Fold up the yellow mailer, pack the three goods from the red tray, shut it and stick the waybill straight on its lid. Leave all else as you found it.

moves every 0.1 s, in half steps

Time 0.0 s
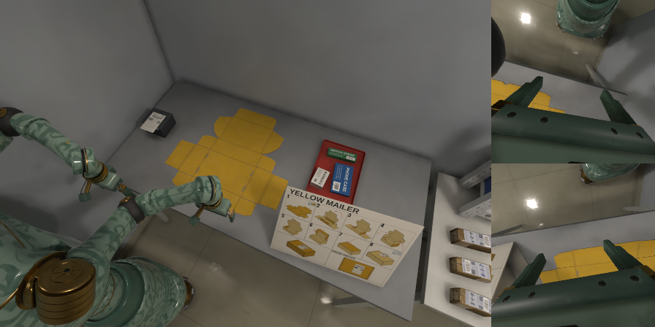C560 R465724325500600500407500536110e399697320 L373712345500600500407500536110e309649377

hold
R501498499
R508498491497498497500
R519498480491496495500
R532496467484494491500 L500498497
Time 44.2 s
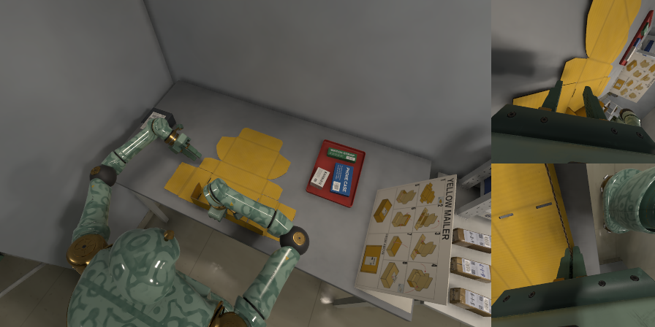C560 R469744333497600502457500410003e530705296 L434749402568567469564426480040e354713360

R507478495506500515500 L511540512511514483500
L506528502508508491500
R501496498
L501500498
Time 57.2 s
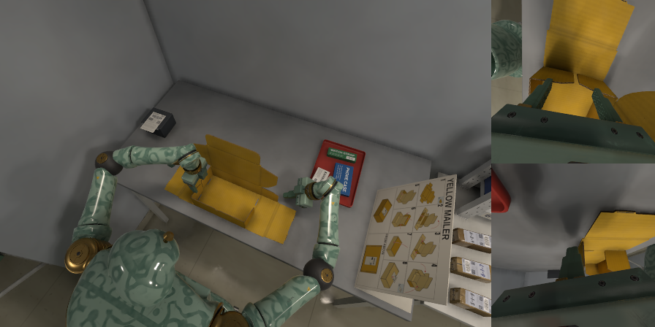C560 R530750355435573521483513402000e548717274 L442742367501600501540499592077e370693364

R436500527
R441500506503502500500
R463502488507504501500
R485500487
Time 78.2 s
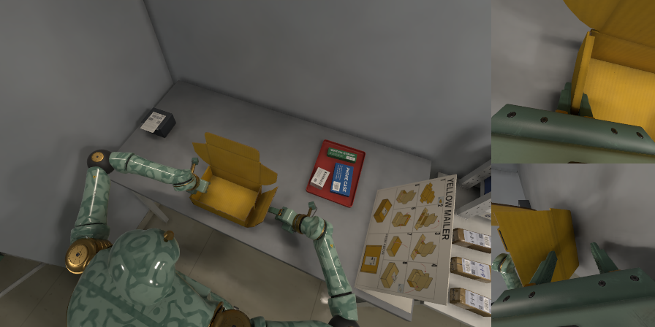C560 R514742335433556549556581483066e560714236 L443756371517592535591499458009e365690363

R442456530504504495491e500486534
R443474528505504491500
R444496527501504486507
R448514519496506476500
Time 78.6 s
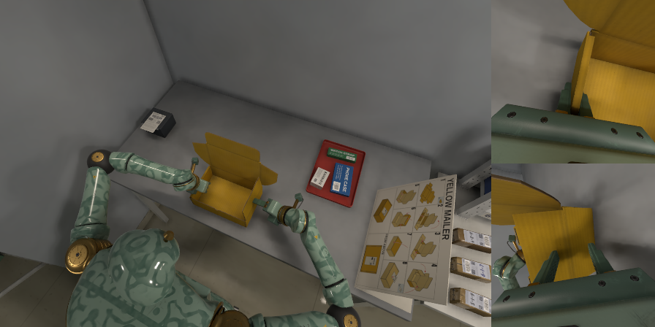C560 R503737341439559552560578483063e559712244 L443756371517592535591500458009e365689363

R450520513493508468496
R462520508490508465500
R475520505488508464494
R489518504486508463500
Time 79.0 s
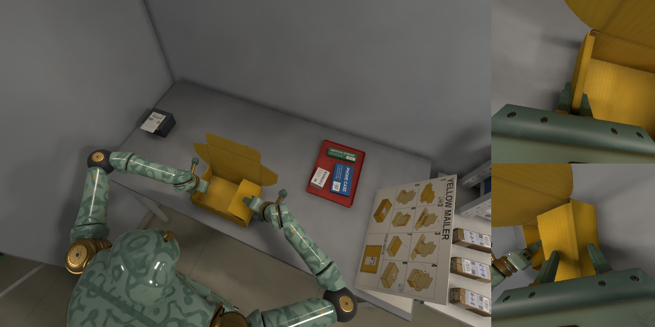C560 R495740343458575551575560474055e558707255 L443756371516592535591500458009e365689363

R496514502485506464496
R502512501485506464500
R503514503484506463496
R503516503484508463500
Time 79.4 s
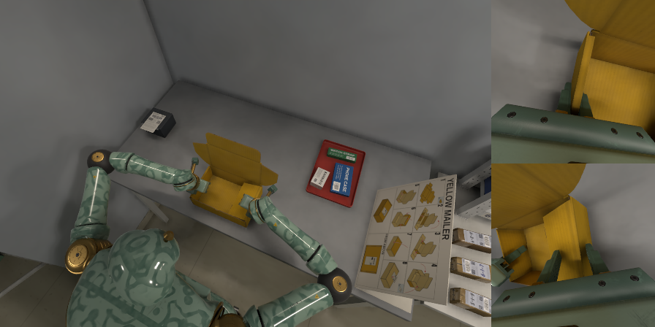C560 R494743343481588544587536466047e554700267 L443756371516592535591500458009e365689363

R503518503485508464496
R506524502488506464500
R507530504488506464504e463464555
R508534506491506470500
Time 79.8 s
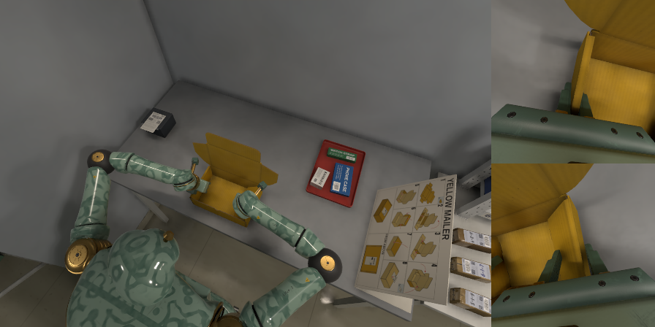C560 R495747344506593536591510459048e547693278 L443756371516592536591500459009e365689363

R508534506495504478495
R506534508500502487500
R506530508
R507520504501500498500
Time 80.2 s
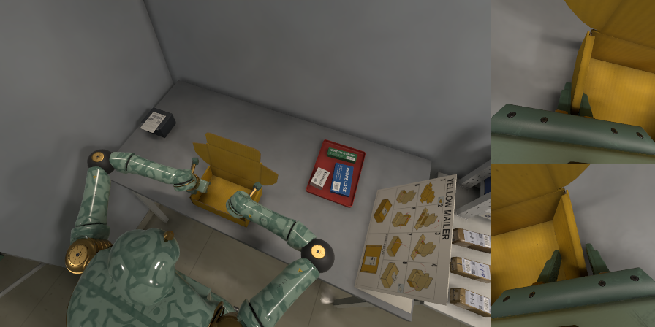C560 R496754346517592535590500457048e544693283 L443756371516592535591500459009e365689363

R510508498
R511502493
R511500493500500500477
R509500495
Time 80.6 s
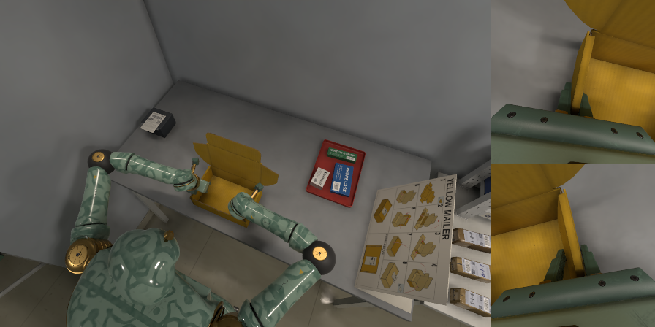C560 R498755345516592535590501457026e545693281 L444756371516592535591500458009e366689363

R515502494500502497490
R511502496498502496490 L497506500
R508504496498500496490
R506504499498500496492
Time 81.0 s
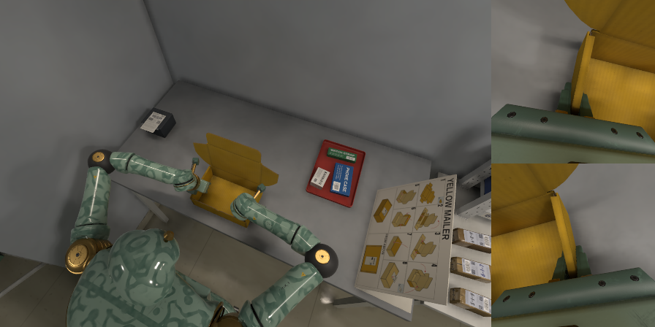C560 R499754344515592536590502457011e546694280 L444756371516592535591500458009e366689363

R503504500498500496495
R502504501500502497495
hold
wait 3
R502512501
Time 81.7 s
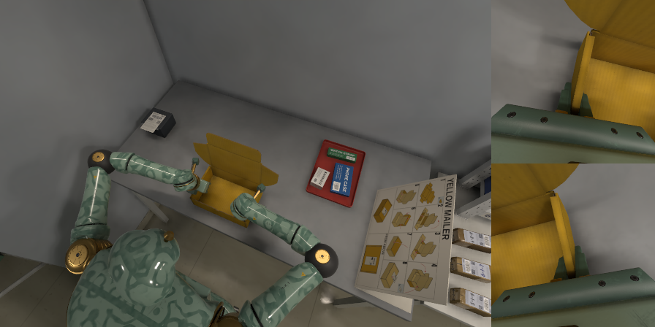C560 R499754344516592535591500458009e546693280 L444756371516592535591500458009e366689363

R502520501
R502528501
R502536501
hold
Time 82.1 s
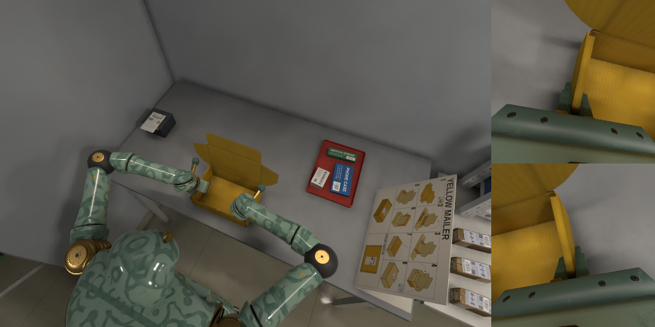C560 R499754344516592536591500458009e546694280 L444756371516592535591500458009e366689363

R503538500
hold
hold
R502526501 L497504500
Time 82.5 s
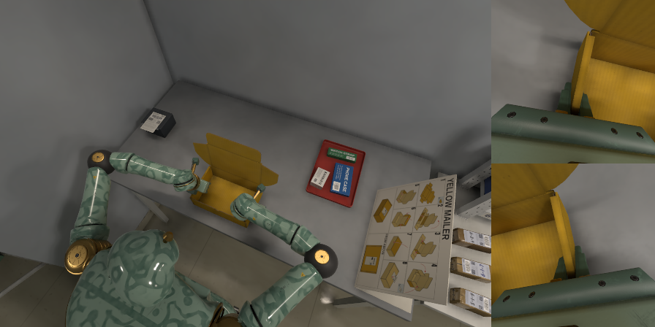C560 R499755344516592536591500458009e546694280 L444756371516592535591500458009e366689363

R502518501 L497502500
R502510501
R502502504 L499500502500500500500
R506500521500498500500 L500500513500496500500
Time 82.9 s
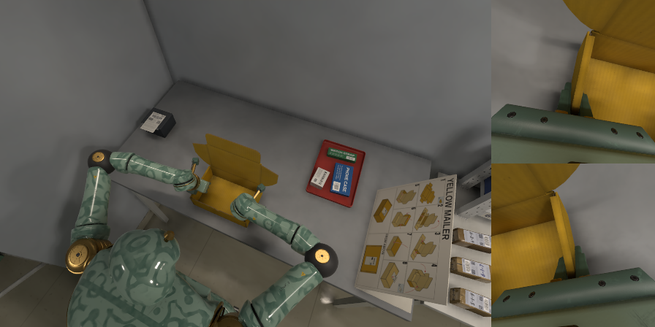C560 R499755345516592536591500458009e546694280 L443756371516592535591500459009e365689363

R512500541500494500500 L502500525500492500500
R515500551498492499500 L503500531500490500500
R515500554500492497500 L503500531500490500500e510498500
R515500554500494497500 L503500531500490500500e510498500
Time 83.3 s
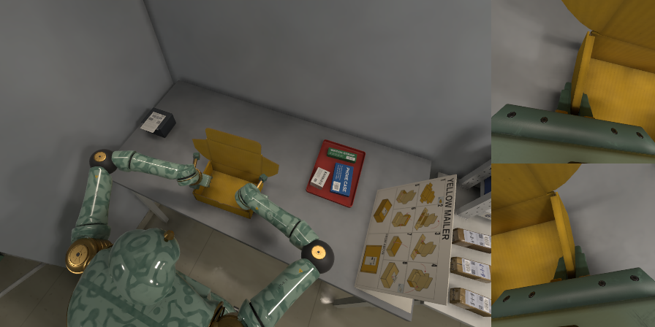C560 R502755354514592537593500464009e544695283 L444756377514592536593500464009e367689363

R515500551500494500500 L503500531500490500500e510500500
R515500551500494500500 L504500529500492500500e510500500
R515502551500494497500 L504500529500490500500
R515500554500494497500 L505500532501490498500
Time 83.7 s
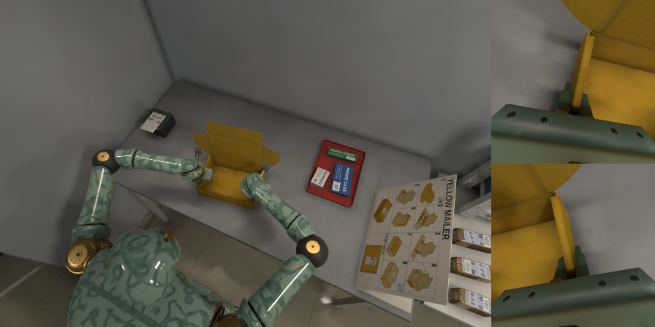C560 R505755366511592537596500472009e541696287 L445756384511592537596500472009e369689363

R515500554501494498500 L505500532500490500500
R515500554500494500500 L506500531500490500500
R514500553500494497500 L504500529500490500500
R512500551500494497500 L504500529500490500500
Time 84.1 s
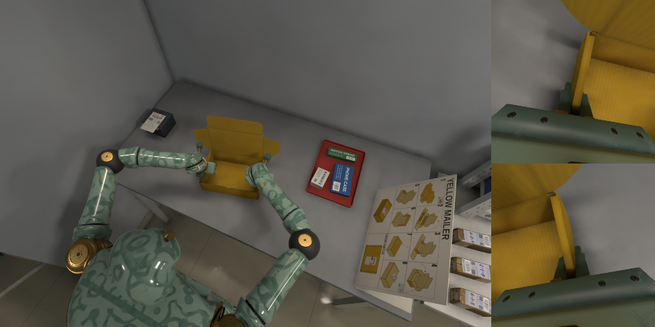C560 R507755378508592538598500479009e536697292 L447756391508592538598500479009e372690363

R512500549501494498500 L504500529501492498500
R510500532 L503500518
R505500512498502499523 L501498506500498500523
hold
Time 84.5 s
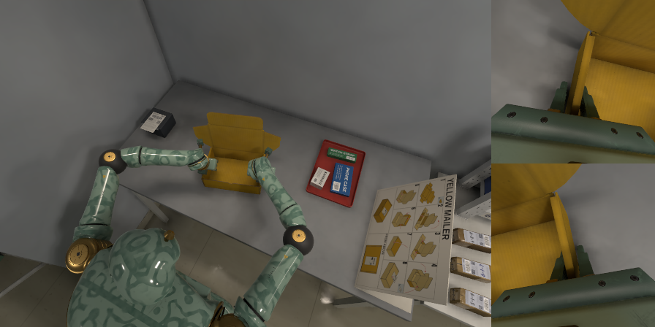C560 R509755383507592538598500482031e532698295 L447756394506592538599501483032e374690363

hold
R498500499501502498500
R500492497 L500496500
R498456493 L498476496
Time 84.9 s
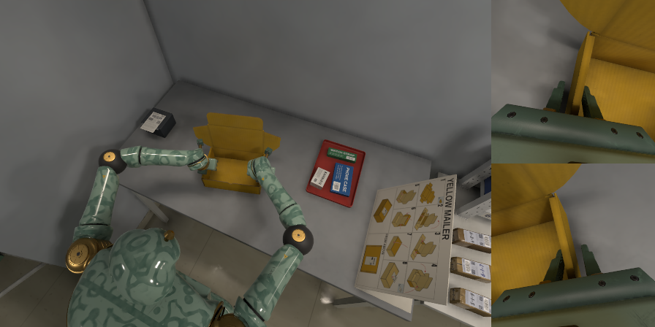C560 R509754383508592538598500481032e532698295 L447756395506592538599501483032e374690363

R497418487 L499454492
R498408483500498500500 L499442489
R504424483 L498444490
R519452480497494500500 L498446490
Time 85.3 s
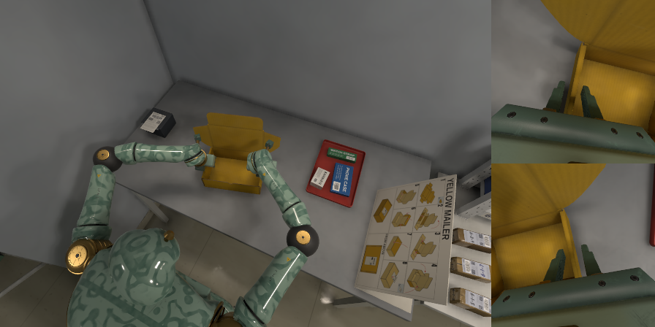C560 R509738380507592539598500482032e534689293 L447746393507592538598500483032e373684363

R534476468497488500528 L498448490
R557492453497482500500 L496456489498502499500
R574500442496476499500 L495466491498504496500
R582502438496474499500 L490476490498504496500
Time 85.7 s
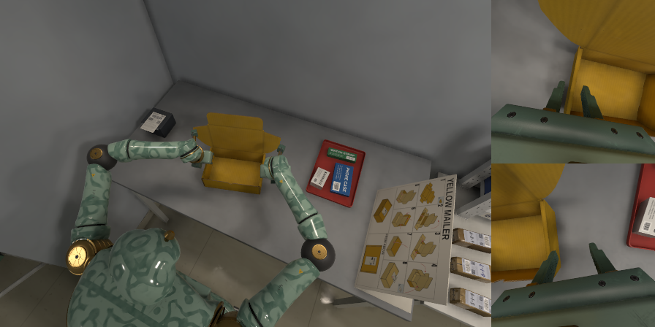C560 R522735370502593537600499497060e543687283 L446736391509592537598498481032e371680361

R583502437494472498500 L485482487498506493500
R583502437493472499500 L480484481496508489500
R583502437493472499500 L474484478495510488500
R585502435496474499500 L471484476493512486500
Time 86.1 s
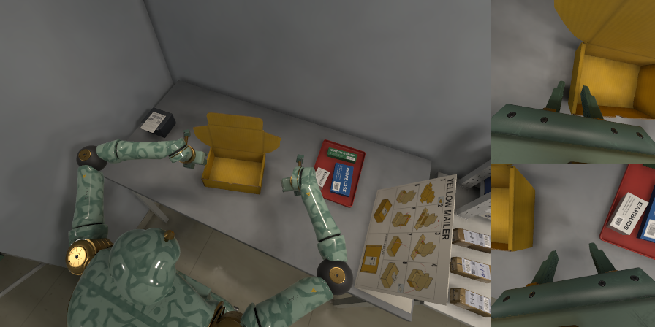C560 R538736358497594534599498515060e552688269 L442733388517592535597492476032e362680361

R585502435496474499500 L471482476493512486503
R583500434494472498500 L471482476493512486500
R581500437494472498500 L471484476493512486500
R582502438496474499500 L471484476493512486500
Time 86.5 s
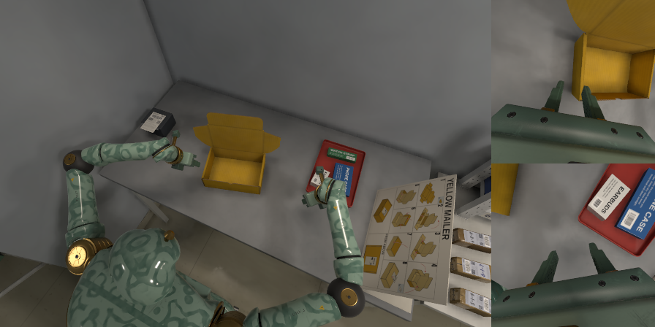C560 R556736345492595530594498534060e557689256 L436729383529591528593481468035e349683358

R585502435496474499500 L472482474493512486500
R585500435494472498500 L472482474494512485500
R585500435494472498500 L471482476493512486500
R582502438494472498500 L471482476493512486500
